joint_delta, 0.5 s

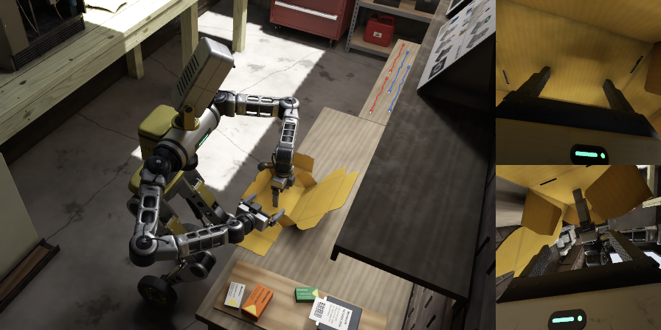R joints 75 68 -84 116 -28 33 -76, 418 -94 113, 18 95 -24, -98 18 0, 110. L joints 89 26 -88 102 -94 91 -106, 422 57 15, 5 0 -100, 4 100 0, 100. Torso joints 287. Base. Camera 738 -1130 1347, -26 67 -70, 91 41 5

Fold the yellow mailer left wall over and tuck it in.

R495439484496522431473500 L493501494498493493498501 T497 B500500500
